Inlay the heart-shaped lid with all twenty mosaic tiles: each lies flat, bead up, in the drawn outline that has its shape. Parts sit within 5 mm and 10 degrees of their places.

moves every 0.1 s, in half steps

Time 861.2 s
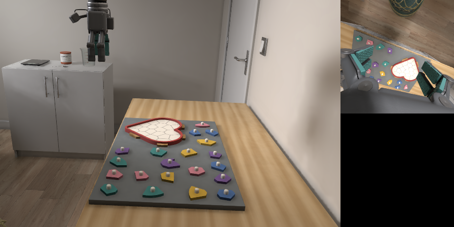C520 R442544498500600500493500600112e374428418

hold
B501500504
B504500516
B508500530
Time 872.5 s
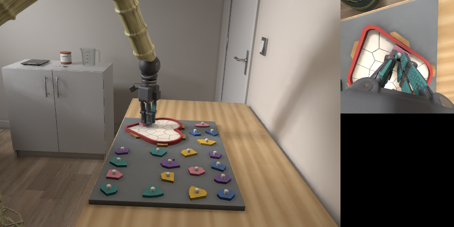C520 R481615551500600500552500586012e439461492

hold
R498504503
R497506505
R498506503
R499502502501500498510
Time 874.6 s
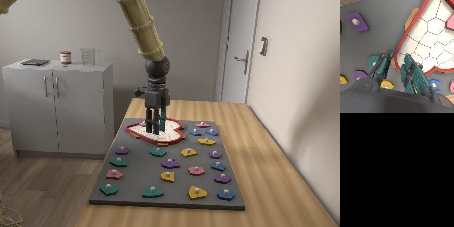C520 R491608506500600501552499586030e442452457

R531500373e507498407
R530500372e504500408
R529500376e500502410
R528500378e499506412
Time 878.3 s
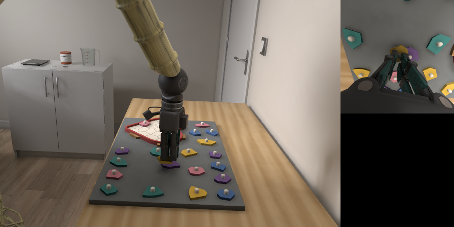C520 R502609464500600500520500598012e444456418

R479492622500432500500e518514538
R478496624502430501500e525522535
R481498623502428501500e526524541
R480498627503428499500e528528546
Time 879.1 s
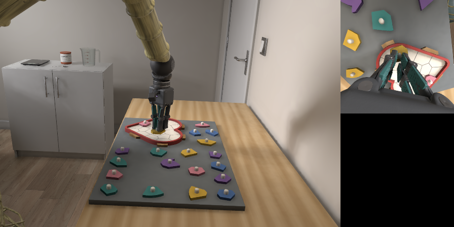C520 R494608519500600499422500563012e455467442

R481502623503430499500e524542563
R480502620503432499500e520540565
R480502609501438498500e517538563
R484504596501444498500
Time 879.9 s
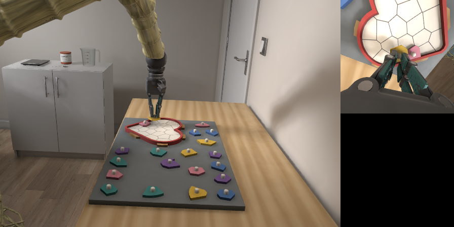C520 R487611561500600500401500486012e461482467

R497510519500488500500
R498506511500494500500
R500506504
R500506500
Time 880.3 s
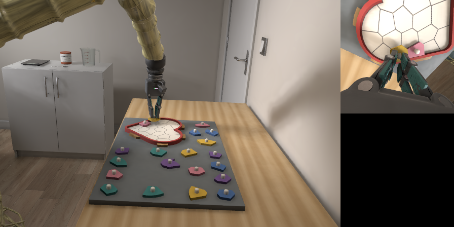C520 R487613563500600500402500480012e462484469

hold
hold
hold
R497500501500498500500
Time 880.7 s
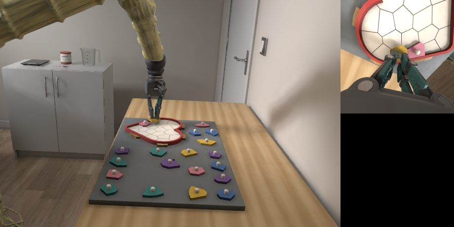C520 R487613563500600500402500480012e462485470

R496504502
R498506503
R499506502
R500506500
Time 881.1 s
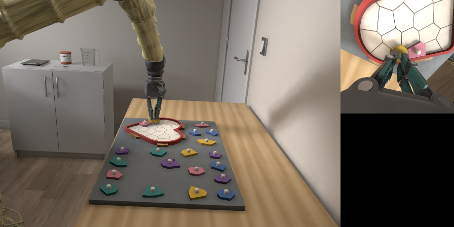C520 R486615564500600500402500479012e462485470

R500508500
R499508502e506512499
R497508505e503508499
hold
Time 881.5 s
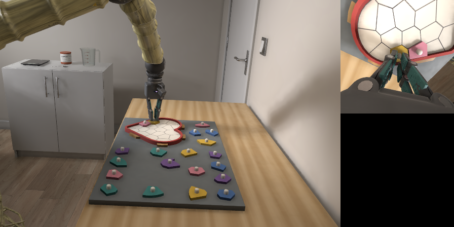C520 R486616564500600500402500479012e462487471

R496502502500498500510
R497502501500498500506
R500500500500500500500
hold
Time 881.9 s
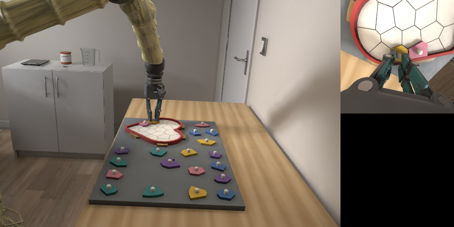C520 R486617564500600500402500479018e462487471

R500496500
R499486502
R500474500500500500512
R506472490
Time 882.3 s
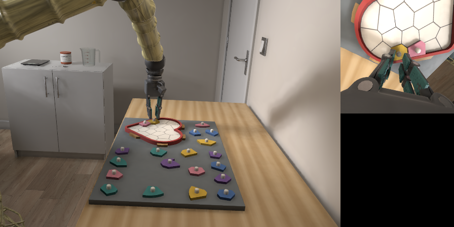C520 R486613564500600500402500479029e462485470

R517476477
R533482459500502500500
R548484440e510498440
R562488421500502500500e514504423
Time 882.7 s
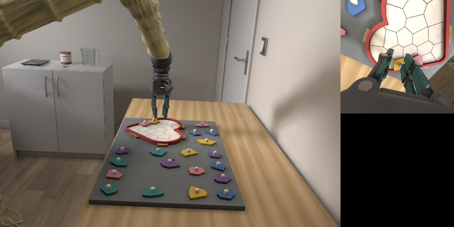C520 R495609553500600500402500480030e463483461

R574494407500504500500e514508419
R580498401e512512418
R582498398500504500500e510514418
R579498399e506516423
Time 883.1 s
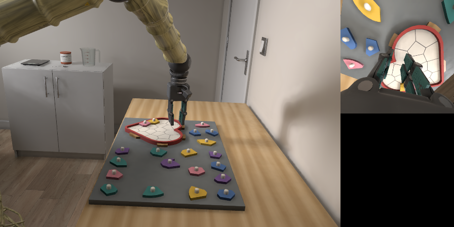C520 R512608531500600501402500483030e465486442

R581500395498504499500e505520425
R582500398e504522431
R580500401500502500500e502522437
R569502411500504500500e502520449
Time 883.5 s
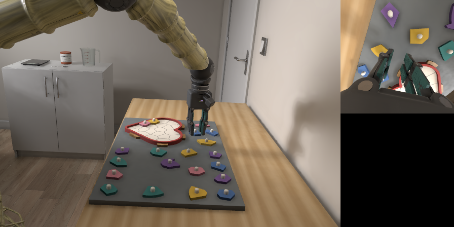C520 R530609508499600501401500485030e466491426

R561504423e503520459
R552512438e504522472
R540520449498502499500e506526480
R529522462e504520486
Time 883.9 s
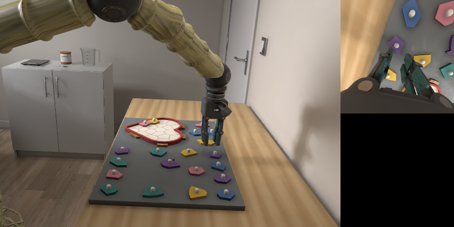C520 R541612494499600500401499487030e467496419

R522516474
R512510484
R506506494
R501502498
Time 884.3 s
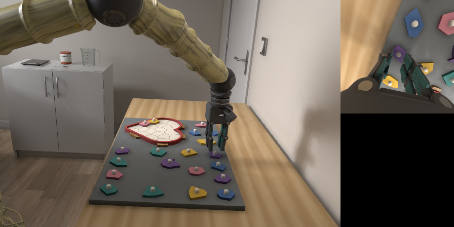C520 R543615491500600500401500487030e468499418

R499498502
hold
hold
R498510503
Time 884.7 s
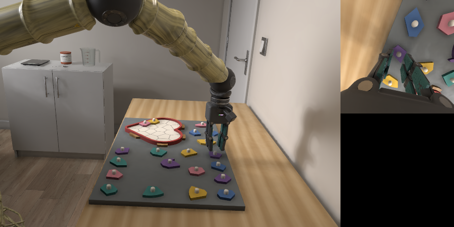C520 R543614491500600500401500487030e468499418

R497518505
R497518505
R498512503500500500492
R498506499
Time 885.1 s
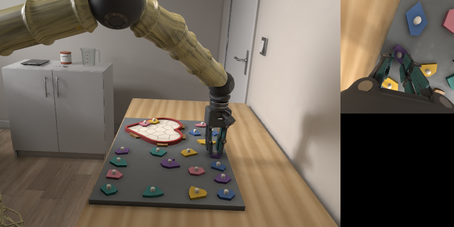C520 R543618492500600500401500487022e468500419

R498502499
hold
R499500502500500500478
hold
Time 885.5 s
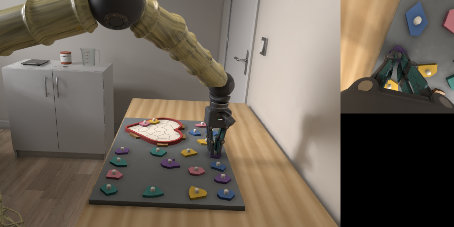C520 R543618492500600500401500487012e468500419

hold
hold
R498496499
R498486499
R497474501
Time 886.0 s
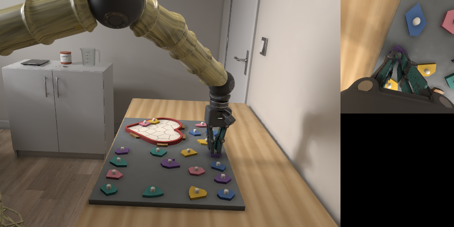C520 R543617492500600500401500487012e468500419

R488468507500496500500
R476470515500490500500
R455476530498480499500e492480495
R435480546500472500500e490478496
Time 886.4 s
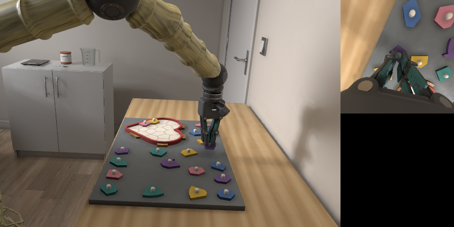C520 R536611497501600500403500476012e466495417

R416480560500464500500e491474506
R400484571500456500500e491472513
R392490576499454502500e495476523
R390496575499454502500e498482529
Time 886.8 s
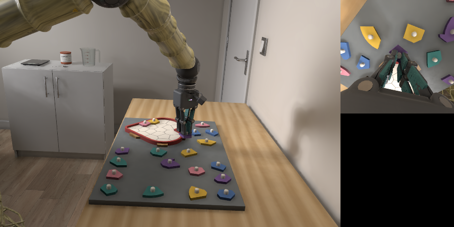C520 R514608512501600499416500445012e465489421

R392498576502452501500e499484535
R389500576501452503500e500486540
R392500576499452502500e500488548
R393502574500454500500e500490552
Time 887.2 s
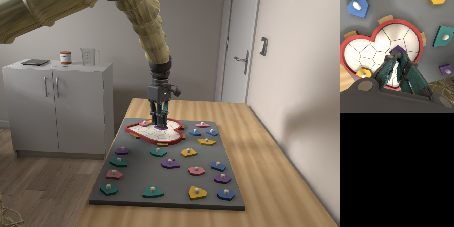C520 R490608529501600499442500418012e464485430

R404502569502458501500
R415504559501462503500
R428508549501468503500
R444514540502476501500e502504537
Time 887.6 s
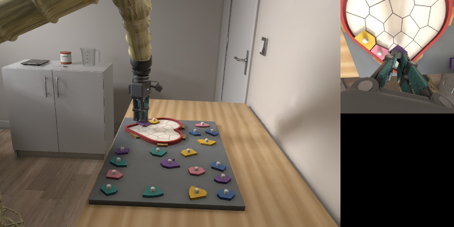C520 R472610542500600500466500406012e464483442

R457516530502482501500e505510529
R470514521500488500500e504510524
R482510513500492500500e502506511
R491508506
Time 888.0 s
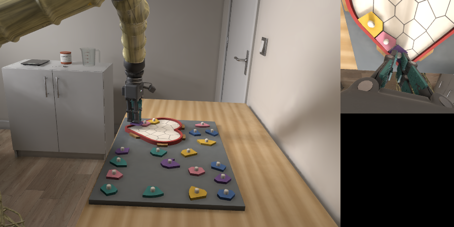C520 R466613546500600500474500403012e465485448

R496506502
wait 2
R500500500
R501500498
hold
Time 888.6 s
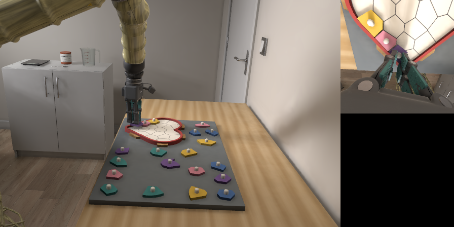C520 R466614546500600500474500403012e465486448

hold
hold
R497502501
R496504502
R499508502
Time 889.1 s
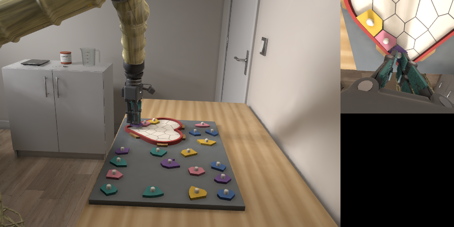C520 R466614546500600500474500403012e465486449

R499510502
R500510504
R500508507
R500506504
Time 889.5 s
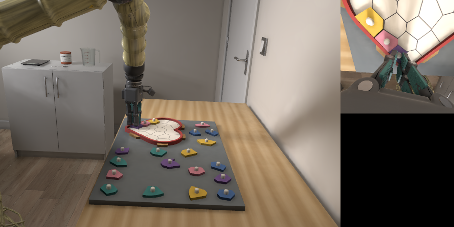C520 R466616547500600500474500403012e465487450

R499502502500498500510
R499500502500498500506
hold
hold
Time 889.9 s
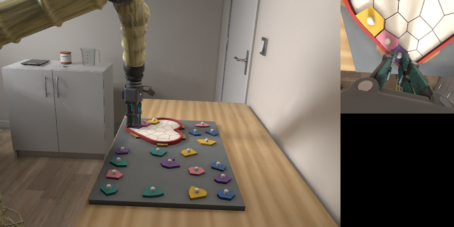C520 R466617547500600500475500403018e465487451

R500498500
R500486500
R499474497500500500512
R500470488
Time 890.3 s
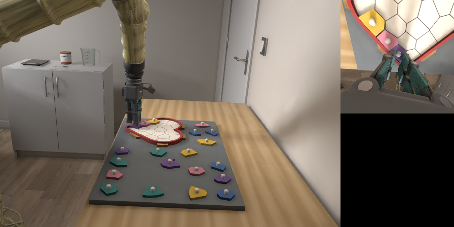C520 R466613547500600500475500403023e465485450

R505476474e498490463
R509482449500502500500e499494442
R515486424e496492421
R519490403e491494402
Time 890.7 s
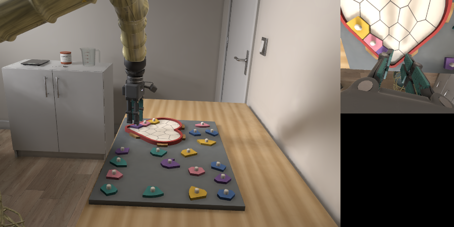C520 R469609533500600500474500403030e464483437

R520494387e488500385
R523496379e483506378
R525498376500502500500e476510373
R524498373e469516374
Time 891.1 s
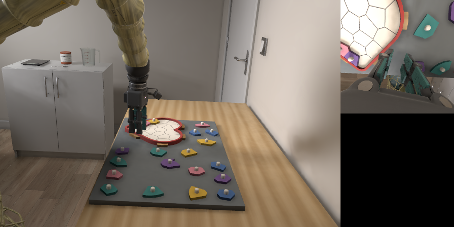C520 R474609506500600501473501404030e460484410

R524498373497502501500e464524370
R524500373e459532372
R525500371e451538369
R524500373498502499500e443548371
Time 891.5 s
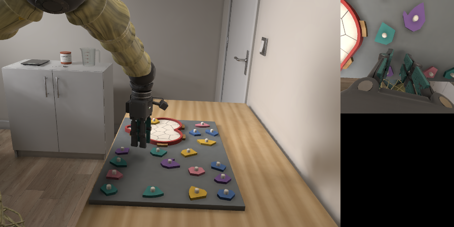C520 R479608478500600501473501404030e450492379

R523500375e437558376
R523500382e436568385
R522500395e439572402
R519502415496502500500e450572423
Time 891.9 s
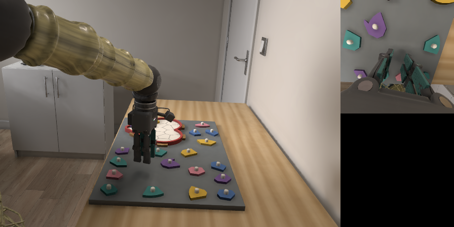C520 R484609453500600502472502404030e435508353

R512502437e460562444
R510502447e465564454
R510500452
R509502456e467606462
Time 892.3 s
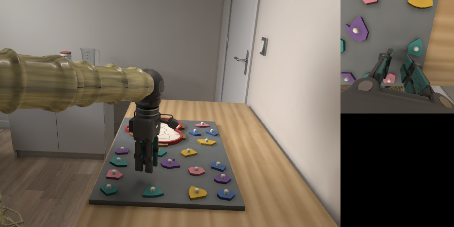C520 R486609441500600501471501404030e426526341

R507508464e466634471
R508512469e471616479
R507510471e478576490
R503512469e476554489
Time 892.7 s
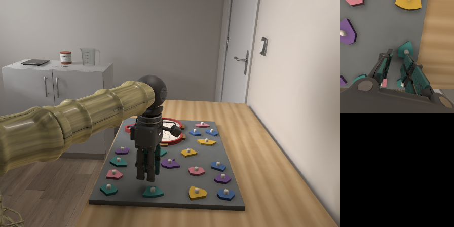C520 R487612434500600501471501404030e419552336

R505512470498502499500e478534490
R503512473e479518489
R501508484e488502492
R502504494
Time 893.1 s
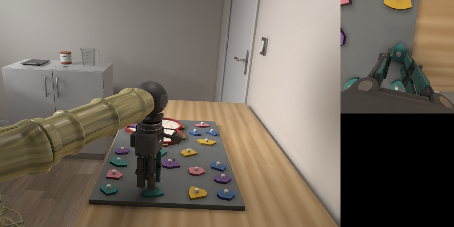C520 R488614429500600500470500404030e415557334

hold
hold
hold
hold
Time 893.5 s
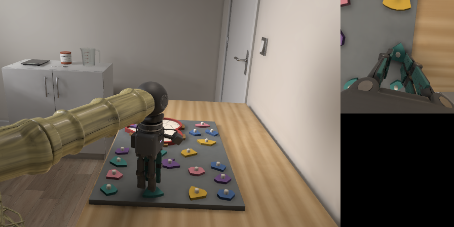C520 R488615429500600500470500404030e415557334

hold
R498496506
hold
hold
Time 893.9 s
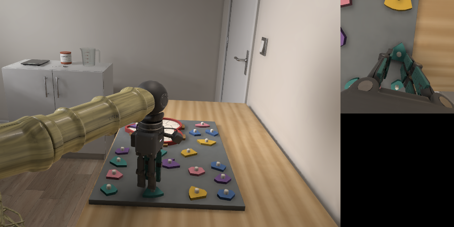C520 R488614430500600500470500404030e415556334

hold
R496510502
R494518506e503484499
R494518506e506476502
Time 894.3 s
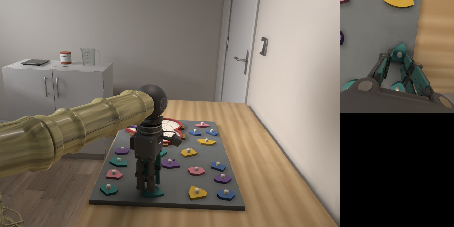C520 R487617430500600500470500404030e416554334

R498512503500500500492e504482500
R499506502
R500502500
hold
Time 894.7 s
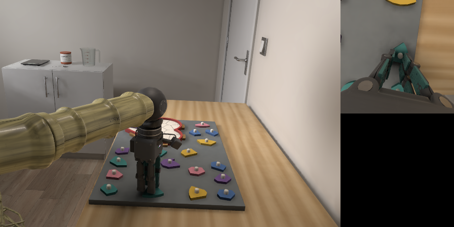C520 R487618430500600500470500404022e416552334

R499500502500500500478
hold
R498498499
hold
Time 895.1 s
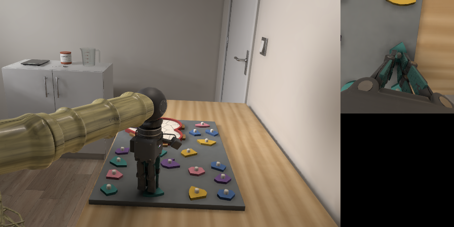C520 R487618430500600500470500404012e416552334

R498496499
R499486502
R500474504500502500500
R500468514500508500500
